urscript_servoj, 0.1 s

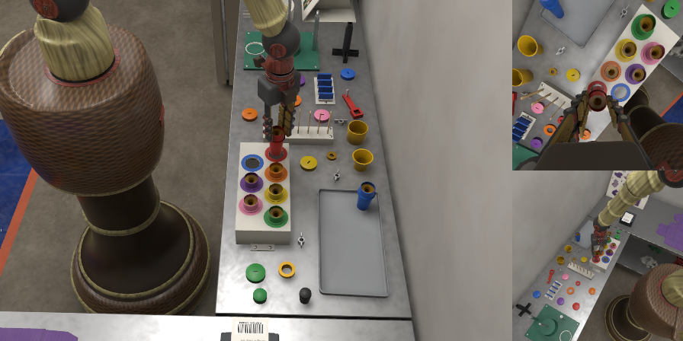R joints 11 18 36 101 0 25 42, 512 -95 159, 0 0 -100, -80 -60 0, 36. Torso joints 356. Camera 474 -974 1093, -1 62 -78, 100 1 0
servoj([0.1974, 0.3222, 0.6215, 1.7648, 0.0023, 0.4325, 0.7337])
rq_move(185)
set_torso([0.356])

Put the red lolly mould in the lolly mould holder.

servoj([0.1929, 0.3510, 0.6355, 1.7509, -0.0173, 0.4021, 0.7637])
rq_move(192)
